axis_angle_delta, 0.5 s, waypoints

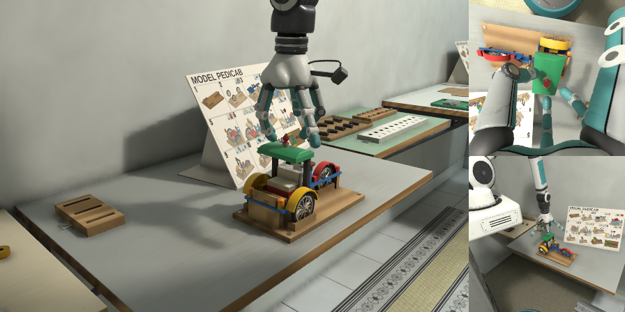R 437 182 185, 2 1 -100, 42 91 2, 50, tips 0 -33 147, 112 -36 129, 19 27 146, -19 26 146, -113 -36 129. Base. Camera -219 581 388, 87 -38 -31, -41 -91 0

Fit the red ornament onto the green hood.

position: 1.5 -4.0 5.0; gripper: 9.1; thumb: 0.0 -2.1 0.0; index: 0.0 0.0 0.0; middle: 1.3 1.8 0.0; ring: -1.3 1.8 0.0; little: 0.1 0.0 0.0
base: 0.1 0.0 0.0
